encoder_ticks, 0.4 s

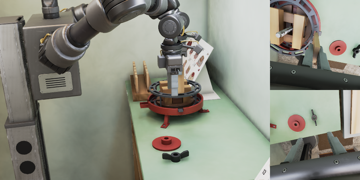R joints 139 49 -127 122 -76 27 -19, 430 -358 272, 0 0 -100, -8 -100 0, 60. L joints 119 -16 -117 69 -67 38 -10, 535 -70 237, 0 0 -100, -9 -100 0, 11. Torso joints 712. Base. Camera 141 -1444 676, 14 93 -34, 98 -17 -6
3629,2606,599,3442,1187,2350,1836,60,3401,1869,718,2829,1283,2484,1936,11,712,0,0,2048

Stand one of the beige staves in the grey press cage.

3629,2606,599,3442,1187,2350,1836,60,3393,1874,716,2834,1287,2474,1936,0,711,0,0,2048
